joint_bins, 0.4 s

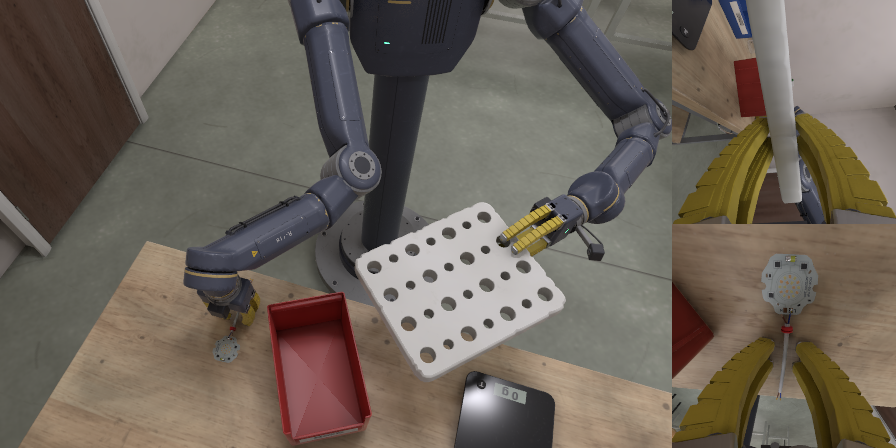R joints 65 -14 64 73 68 132 97, 655 -403 7, -9 3 -100, -30 -95 0, 25. L joints 37 47 -43 110 -75 23 -146, 624 122 191, 49 -87 0, 0 0 100, 24. Camera 1090 -209 992, -55 1 -83, 3 100 0

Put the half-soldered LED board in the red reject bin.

127 128 127 129 129 127 129 2 128 128 128 128 128 128 128 39
